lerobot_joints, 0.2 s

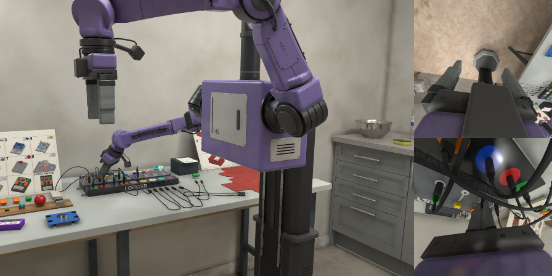R joints 126 122 44 89 -113 -56 45, 336 -741 66, 36 -41 -84, 70 71 -5, 5. L joints 156 0 15 79 22 -93 43, 538 150 428, 0 0 -100, 0 -100 0, 94. Torso joints 831. Base. Camera 713 907 503, -49 -86 -16, -87 49 1
{"right_j1.pos": 126.4, "right_j2.pos": 122.1, "right_j3.pos": 44.1, "right_j4.pos": 89.3, "right_j5.pos": -112.6, "right_j6.pos": -55.7, "right_j7.pos": 44.7, "right_grip.pos": 5, "left_j1.pos": 155.8, "left_j2.pos": -0.4, "left_j3.pos": 15.3, "left_j4.pos": 78.7, "left_j5.pos": 21.8, "left_j6.pos": -93.0, "left_j7.pos": 43.2, "left_grip.pos": 100, "t1.pos": 831.2, "forward.pos": 0.0, "left.pos": 0.0, "turn_left.pos": 0.0}

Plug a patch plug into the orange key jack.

{"right_j1.pos": 126.3, "right_j2.pos": 122.2, "right_j3.pos": 44.4, "right_j4.pos": 89.6, "right_j5.pos": -113.2, "right_j6.pos": -55.9, "right_j7.pos": 45.1, "right_grip.pos": 0, "left_j1.pos": 156.0, "left_j2.pos": -0.3, "left_j3.pos": 15.2, "left_j4.pos": 79.1, "left_j5.pos": 21.7, "left_j6.pos": -92.8, "left_j7.pos": 43.1, "left_grip.pos": 100, "t1.pos": 831.8, "forward.pos": -0.1, "left.pos": 0.0, "turn_left.pos": 0.0}
